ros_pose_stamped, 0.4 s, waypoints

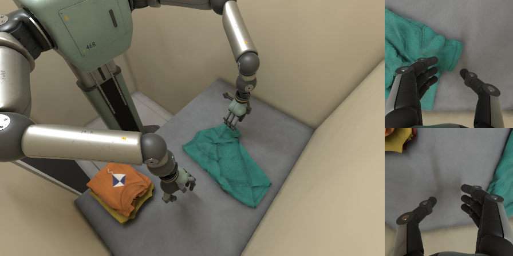R 637 -175 95, 15 6 -99, 6 100 7, 49, tips 0 -34 145, 23 33 147, 0 33 147, -23 33 147. L 624 238 78, 5 -5 -100, 22 97 -4, 45, tips 0 32 145, 23 -30 147, 0 -30 147, -23 -30 147. Base. Camera 805 -291 785, -37 43 -82, 77 64 -2
right_pose: {position: {x: 0.6371, y: -0.1754, z: 0.0952}, orientation: {x: 0.034, y: 0.996, z: 0.034, w: 0.075}}
right_gripper: {position: 0.0493}
right_thumb: {thumb_x: 0.0000, thumb_y: -0.0343, thumb_z: 0.1449}
right_index: {index_x: 0.0230, index_y: 0.0326, index_z: 0.1468}
right_middle: {middle_x: 0.0000, middle_y: 0.0327, middle_z: 0.1465}
right_ring: {ring_x: -0.0230, ring_y: 0.0328, ring_z: 0.1467}
left_pose: {position: {x: 0.6239, y: 0.2379, z: 0.0776}, orientation: {x: 0.113, y: 0.993, z: -0.022, w: 0.026}}
left_gripper: {position: 0.0446}
left_thumb: {thumb_x: 0.0000, thumb_y: 0.0318, thumb_z: 0.1448}
left_index: {index_x: 0.0230, index_y: -0.0301, index_z: 0.1466}
left_middle: {middle_x: 0.0000, middle_y: -0.0305, middle_z: 0.1467}
left_ring: {ring_x: -0.0230, ring_y: -0.0303, ring_z: 0.1465}
base: {forward: 0.0000, left: 0.0000, turn_left: 0.000}

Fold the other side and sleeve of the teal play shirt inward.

right_pose: {position: {x: 0.5577, y: -0.0446, z: 0.0709}, orientation: {x: 0.036, y: 0.996, z: 0.046, w: 0.071}}
right_gripper: {position: 0.0498}
right_thumb: {thumb_x: 0.0000, thumb_y: -0.0345, thumb_z: 0.1449}
right_index: {index_x: 0.0230, index_y: 0.0325, index_z: 0.1467}
right_ring: {ring_x: -0.0230, ring_y: 0.0327, ring_z: 0.1467}
left_pose: {position: {x: 0.6218, y: 0.2545, z: 0.0622}, orientation: {x: 0.152, y: 0.988, z: -0.029, w: 0.022}}
left_gripper: {position: 0.0447}
left_thumb: {thumb_x: 0.0000, thumb_y: 0.0315, thumb_z: 0.1447}
left_index: {index_x: 0.0230, index_y: -0.0296, index_z: 0.1465}
left_middle: {middle_x: 0.0000, middle_y: -0.0306, middle_z: 0.1466}
left_ring: {ring_x: -0.0230, ring_y: -0.0296, ring_z: 0.1465}
